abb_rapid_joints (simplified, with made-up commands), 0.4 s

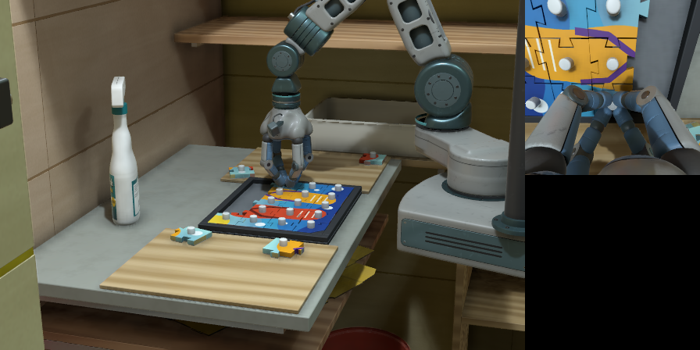R joints 38 -57 17 123 0 40 48, 497 3 37, 0 0 -100, 88 -48 0, 9, tips 0 -13 157, 13 0 157, 0 15 157, -14 0 157. Torso joints 549. Base. Camera -466 1528 614, 53 -79 -30, -83 -55 -2
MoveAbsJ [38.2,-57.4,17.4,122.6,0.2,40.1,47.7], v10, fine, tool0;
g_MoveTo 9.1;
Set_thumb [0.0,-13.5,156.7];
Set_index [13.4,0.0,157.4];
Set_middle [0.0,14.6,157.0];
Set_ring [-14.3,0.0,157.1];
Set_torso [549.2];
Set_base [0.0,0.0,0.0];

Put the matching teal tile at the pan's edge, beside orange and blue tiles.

MoveAbsJ [38.2,-57.4,17.5,122.5,0.3,40.1,47.7], v10, fine, tool0;
g_MoveTo 19.6;
Set_thumb [0.0,-19.7,156.9];
Set_index [19.2,0.0,157.3];
Set_middle [0.0,20.7,157.2];
Set_ring [-20.3,0.0,157.3];
